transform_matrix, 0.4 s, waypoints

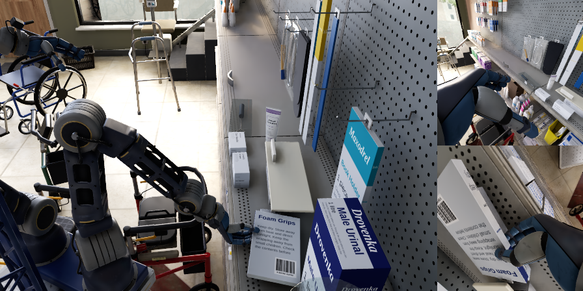R 400 -510 44, 44 -89 -12, -12 7 -99, 12, tips 13 24 105, 18 49 105, 3 48 105, -11 46 103. L 435 62 443, 21 -77 -61, -97 -25 -2, 81, tips 13 10 103, 18 -89 104, 3 -89 105, -11 -90 102. Camera -261 -724 837, 73 36 -58, 43 -90 -1
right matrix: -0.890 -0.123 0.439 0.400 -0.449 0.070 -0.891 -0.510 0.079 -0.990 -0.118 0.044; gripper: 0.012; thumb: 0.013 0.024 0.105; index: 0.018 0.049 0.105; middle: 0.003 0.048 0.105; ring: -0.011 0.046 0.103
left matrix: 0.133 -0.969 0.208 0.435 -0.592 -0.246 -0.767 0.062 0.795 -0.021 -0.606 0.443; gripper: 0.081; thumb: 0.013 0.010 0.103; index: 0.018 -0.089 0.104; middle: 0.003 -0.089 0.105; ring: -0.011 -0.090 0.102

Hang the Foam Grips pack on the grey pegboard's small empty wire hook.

right matrix: -0.890 -0.123 0.438 0.376 -0.448 0.072 -0.891 -0.506 0.078 -0.990 -0.119 0.050; gripper: 0.000; thumb: 0.015 0.044 0.098; index: 0.017 0.038 0.101; middle: 0.003 0.043 0.103; ring: -0.011 0.042 0.101
left matrix: 0.132 -0.969 0.209 0.435 -0.592 -0.246 -0.767 0.062 0.795 -0.022 -0.606 0.443
